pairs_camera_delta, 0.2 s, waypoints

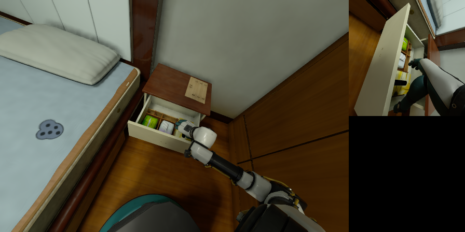R 63 103 688, 12 34 93, -76 -57 30, 96, tips 15 -20 119, 21 113 120, 4 114 121, -13 115 117, -28 112 97. Base. Head -33 31. Camera 766, 26 -54 -80

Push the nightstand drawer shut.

position x=+5 y=+12 z=-15 rotation rx=+5.6 ry=+2.2 rz=+7.8 grip=-1 index index_x=+0 index_y=-1 index_z=+0 middle middle_x=+0 middle_y=+0 middle_z=-1 ring ring_x=+0 ring_y=+0 ring_z=+0 little little_x=+0 little_y=+0 little_z=+0 | base forward=+0 left=+0 turn_left=+0.0
